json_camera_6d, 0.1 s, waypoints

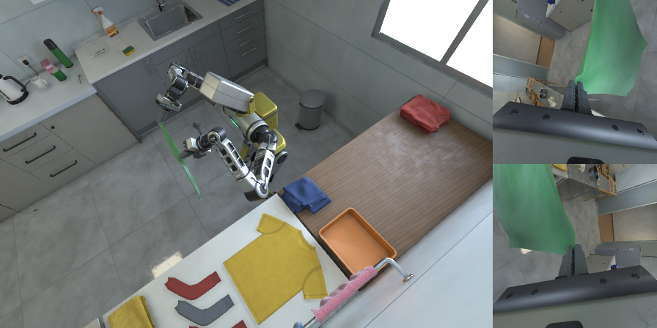R -427 -215 1176, -53 81 24, -56 -12 -82, 3. L -282 -35 1048, -79 37 49, 56 13 82, 3. Base. Camera 1345, -14 -50 -86
{"right": {"position": [-0.427, -0.215, 1.176], "rotation": [0.636, 0.569, -0.521, -0.560, -0.123, -0.819], "gripper": 0.003}, "left": {"position": [-0.282, -0.035, 1.048], "rotation": [-0.238, -0.920, 0.311, 0.564, 0.130, 0.815], "gripper": 0.003}, "base": [0.000, 0.000, 0.000]}

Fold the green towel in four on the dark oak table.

{"right": {"position": [-0.426, -0.215, 1.176], "rotation": [0.637, 0.570, -0.519, -0.559, -0.121, -0.820], "gripper": 0.004}, "left": {"position": [-0.282, -0.036, 1.048], "rotation": [-0.239, -0.921, 0.308, 0.565, 0.127, 0.816], "gripper": 0.002}, "base": [-0.098, 0.000, -0.002]}
